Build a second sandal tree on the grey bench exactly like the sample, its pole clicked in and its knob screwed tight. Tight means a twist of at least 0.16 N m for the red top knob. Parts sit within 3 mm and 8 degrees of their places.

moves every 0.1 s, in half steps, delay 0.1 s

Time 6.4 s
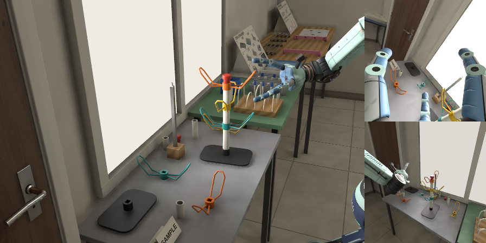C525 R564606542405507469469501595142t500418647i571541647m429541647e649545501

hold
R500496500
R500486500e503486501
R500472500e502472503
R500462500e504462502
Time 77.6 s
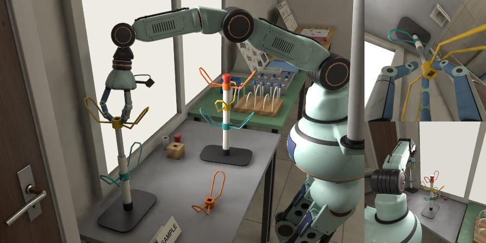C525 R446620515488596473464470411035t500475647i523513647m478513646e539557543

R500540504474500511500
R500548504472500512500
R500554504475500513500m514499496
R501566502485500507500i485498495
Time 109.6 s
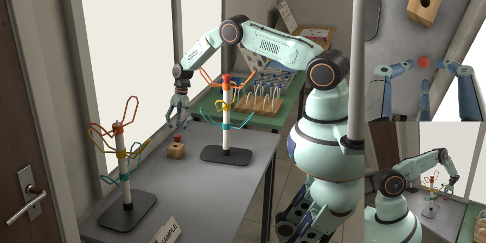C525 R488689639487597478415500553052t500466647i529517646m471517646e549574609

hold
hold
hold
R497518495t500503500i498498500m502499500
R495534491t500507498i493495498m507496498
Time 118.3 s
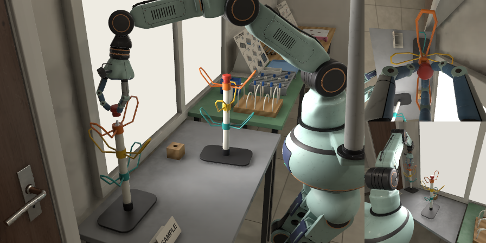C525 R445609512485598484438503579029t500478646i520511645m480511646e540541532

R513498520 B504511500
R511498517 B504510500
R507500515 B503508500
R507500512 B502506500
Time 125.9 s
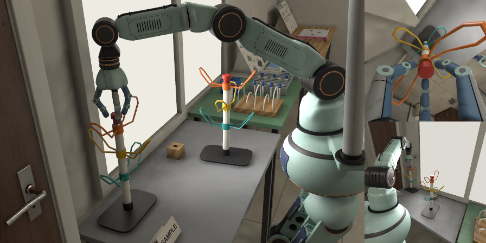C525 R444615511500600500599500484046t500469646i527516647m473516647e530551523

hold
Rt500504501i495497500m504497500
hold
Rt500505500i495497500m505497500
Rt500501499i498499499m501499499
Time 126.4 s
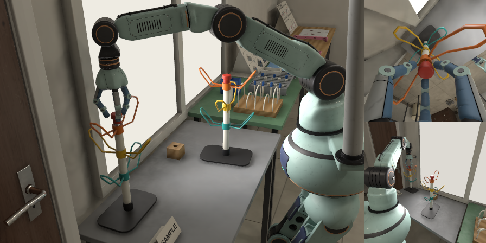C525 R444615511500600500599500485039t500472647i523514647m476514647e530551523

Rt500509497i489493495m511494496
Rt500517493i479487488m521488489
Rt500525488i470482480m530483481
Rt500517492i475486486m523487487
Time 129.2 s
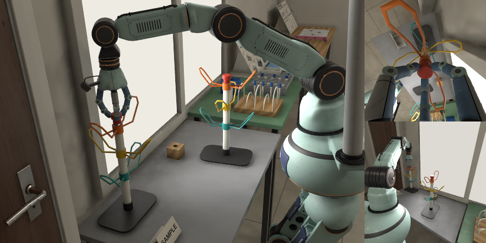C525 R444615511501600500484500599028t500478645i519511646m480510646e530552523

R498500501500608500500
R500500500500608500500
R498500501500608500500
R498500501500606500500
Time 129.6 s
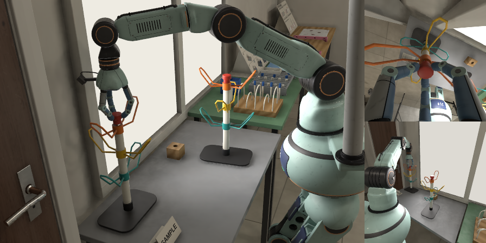C525 R444615511501600500561500579028t500478645i519512646m480511646e530552523

R500500500501584502500
R500500500501542502500
R500500500500510500500
hold
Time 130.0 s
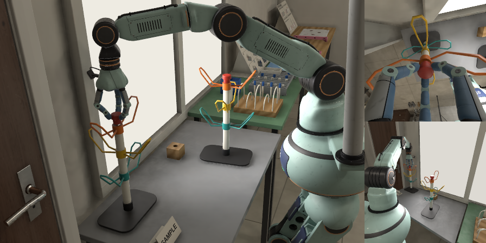C525 R444615511500600500591500542028t500478645i519512646m480511646e530551523

hold
Rt500505498i491496497m508497497
Rt500499500i499500500m501500500
Rt500498500i502501500m498501500
Rt500496500i503502500m497502500
Rt500494500i506503500m495503500
Rt500494501i506503500m495504500
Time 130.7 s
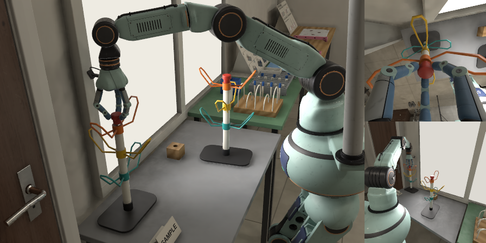C525 R444615511500600500591500542033t500476645i521513646m478512646e530551523

Ri504502500
hold
R500500500500476500500t500499500
R500500500500432500500
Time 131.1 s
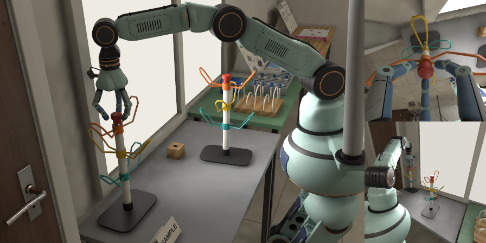C525 R444615511500600500591500542045t500470646i527516647m473516646e530551523

R500500500500404500500t500499500
R500500500500394500500
R500500500500394500500
R498500501500394500500
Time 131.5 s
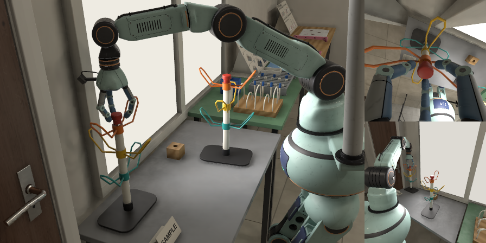C525 R444615511500600500548500588046t500469646i527516647m473516646e530551523

R498500501500392500500
R500500500500390500500
R500500500500394500500
R500500500500394500500
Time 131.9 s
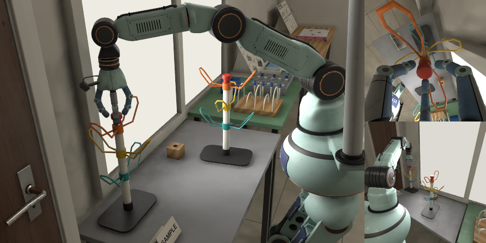C525 R444615511500600500469500595046t500469646i527516647m473516646e530552523

R500500500500392500500
R500500500500394500500
R500500500500392500500
R500500500500394500500
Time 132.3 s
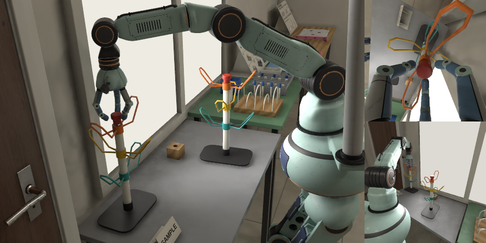C525 R444615511500600500410500543046t500469646i527516647m473516646e530552523

R500500500500390500500
R500500500500392500500
R500500500500392500500
R500500500501394502500
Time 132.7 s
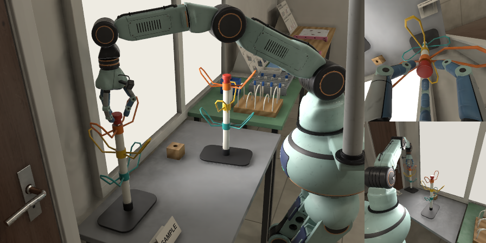C525 R444615511500600500407500463046t500469646i527516647m473516646e530552523

R500502500501394502500
R502500499500392500500
R500500500500394500500
R500500500500394500500
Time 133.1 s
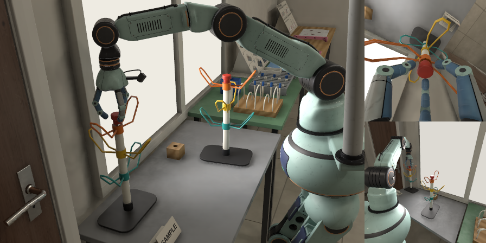C525 R444615511500600500463500407046t500469646i527516647m473516646e530551523

R500500500500392500500
R500500500501394502500
R500500500501392502500
R500498500500392500500
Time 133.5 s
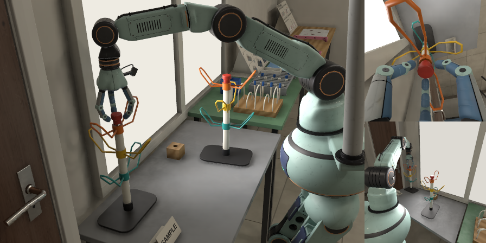C525 R444615511500600500542500409046t500469646i527516647m473516646e530551523

R500500500500394500500
R500500500501394502500
R500500500501416502500
R500500500500462500500
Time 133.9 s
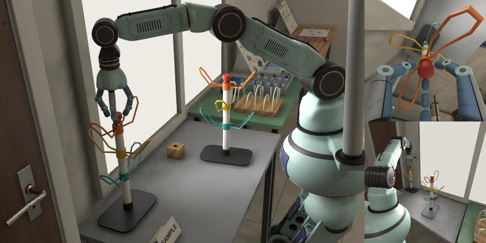C525 R444615511500600500595500468046t500469646i527516647m473516646e530551523

hold
R500500500500500500500
Rt500504500i496497500m503498500
hold
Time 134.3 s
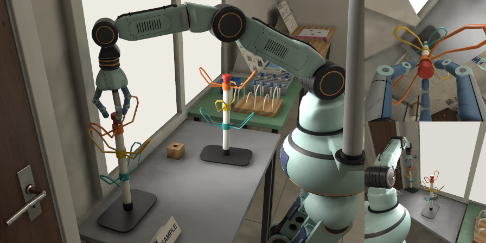C525 R444615511500600500599500485046t500469646i527516647m473516646e530551523

Rt500504500i496497500
Rt500504500i496498500m503498500
Rt500504500
Rm503498500
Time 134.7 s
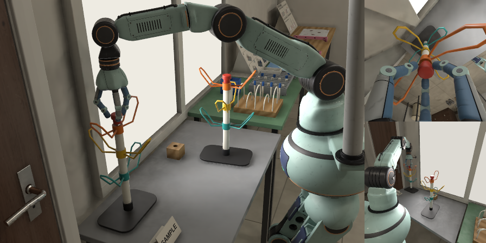C525 R444615511500600500599500485036t500475646i522512647m477514646e530551523

Ri496498499
Rt500508497i488493495m510494496
Rt500509496i486492493m512493494
Rt500509496i485492493m512493494
R499500498500524500500i486492493m511494495
R500500500500568500500i487493494m510495496
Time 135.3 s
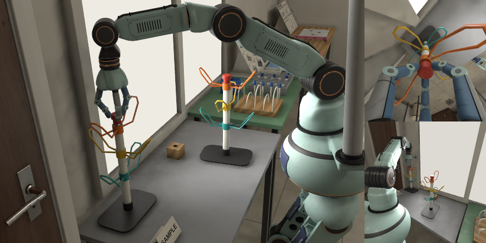C525 R444615511500600500599500485029t500478646i520511646m480511645e530551523

R500500500500596500500t500507497
R500500500500604500500t500509496i485492493m511493495
R499500498500608500500t500510496i483491492m513492494
R499498498500608500500t500511495i482491491m514491493
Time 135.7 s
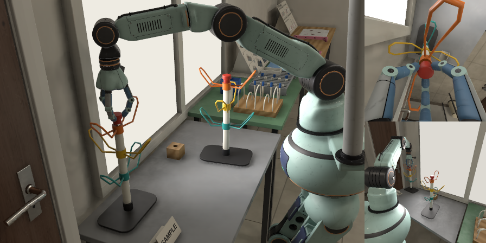C525 R444615511500600500571500429029t500478645i520511646m480512645e530551523

R499498498499608498500
R500500500499606498500m513492493
R500500500500608500500i482492491
R499498498500606500500
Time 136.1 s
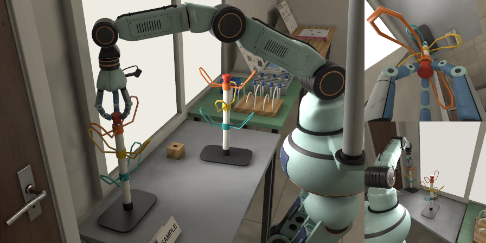C525 R444615511501600500497500400028t500478645i520510646m481511645e530552523

R499498498498608501500
R497500499498608501500
R499500498500606500500t500512494i481492490m514492493
R499500498500606500500
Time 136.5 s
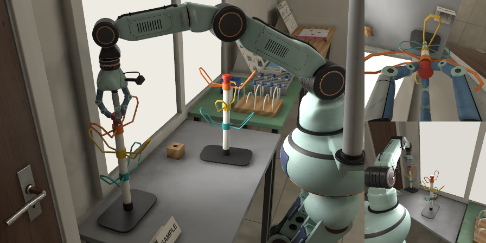C525 R444615511500600500425500434029t500478646i520510646m481511645e530551523

R497498499500606500500t500513494i480491490m515492492
R498498501498608501500t500516493i478490488m518490490
R498498501498608501500t500518492i476488486m521489488
R500498500500608500500
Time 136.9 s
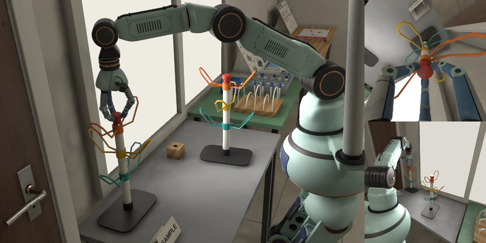C525 R444615511500600500400500509028t500478645i519510646m480510645e530551523

R497498499500608500500
R497498499498606501500t500517492i477489487m520489489
R500498500498606501500
R500498500500608500500t500516493i478489488m519490490
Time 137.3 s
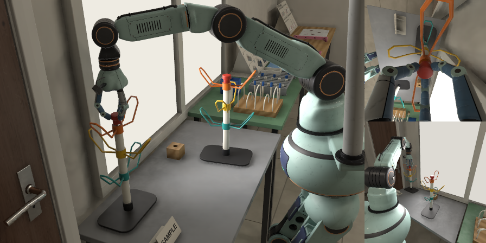C525 R444615511500600500438500578028t500478645i519510646m480510645e530551523

R497498499500608500500
R497498499500606500500
R498500501498608501500t500514493i479489488m518490490
R500500500498606501500t500514494i480489489m518491491
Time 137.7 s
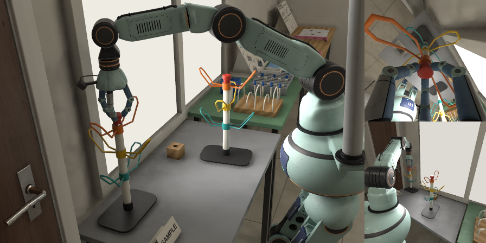C525 R444615511501600500515500599028t500479645i519511646m480511645e530552523

R500498500500606500500t500513494i481489489m517491491
R498498501500610500500i481490490
R498500501500584500500t500512495m516491492
R500498500500542500500
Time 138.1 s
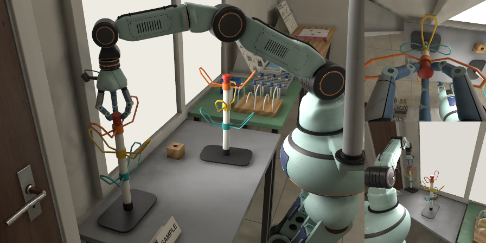C525 R444616511500600500582500558028t500479645i519511646m480511645e530551523

Ri482490490
Rt500510496i485492492m513493494
Rt500507497i488494494m509495496
Rt500504498i494497497m505497498
Rt500501500i499500500m501500500
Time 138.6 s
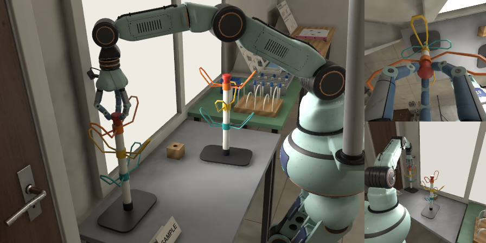C525 R444615511500600500591500542030t500478646i520512646m480512646e530551523

Rt500498500i501501500m499501500
Rt500496500i503501500m497502500
Rt500493500i505503500m495503500
Ri505503500m494503501
Rt500496501m497502501
hold
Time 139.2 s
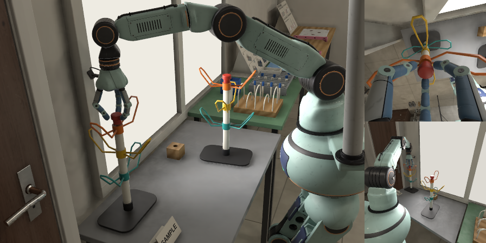C525 R444615511500600500591500542042t500471646i525514646m475515646e530551523

R500502500500476500500
R500500500500432500500t500499500
R500500500500404500500
R500500500500394500500m499500500
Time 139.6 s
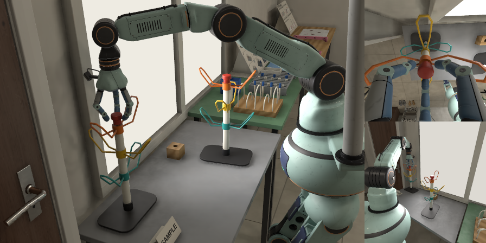C525 R444615511500600500578500562045t500470647i527515646m474516647e530551523

R500500500501392502500
R500500500501392502500
R500500500500394500500
R500500500500394500500
